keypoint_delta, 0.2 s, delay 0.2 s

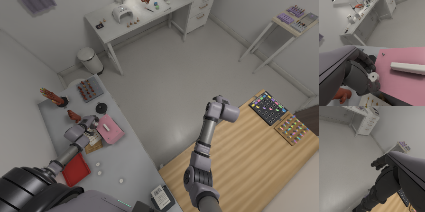R 337 737 279, 0 100 0, 38 0 93, 96, tips 15 -12 123, 26 105 124, 5 106 125, -16 106 122, -40 102 103. L -465 917 216, 0 100 1, -4 1 -100, 32, tips 15 -23 124, 23 -70 126, 5 -70 126, -11 -40 66, -27 -38 59. Base. Camera 1052, 0 93 36, 100 0 0

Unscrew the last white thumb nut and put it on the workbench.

R500500500 L500500500500501506501501492t500496500i500505500m500505500r500500500l500500500 B500500500
